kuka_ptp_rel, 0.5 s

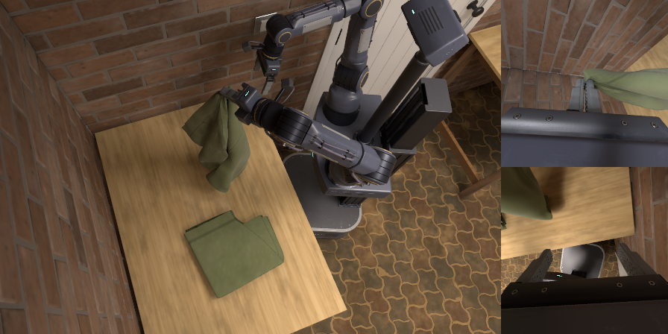R joints -55 15 -30 87 -7 76 11, 430 -69 320, 17 15 -97, 27 -96 -10, 103. L joints 14 11 32 48 8 69 -112, 536 194 614, 70 -60 -39, -43 8 -90, 3. Torso joints 523. Base. Camera 504 750 1448, -4 -39 -92, -100 -4 6

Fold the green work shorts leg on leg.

R: PTP_REL {A1 0.06, A2 -4.44, A3 2.59, A4 5.13, A5 1.34, A6 -8.62, A7 -8.33}
L: PTP_REL {A1 9.42, A2 -1.08, A3 1.10, A4 -1.65, A5 13.99, A6 6.59, A7 -9.42}
L: GRIP(0.3)
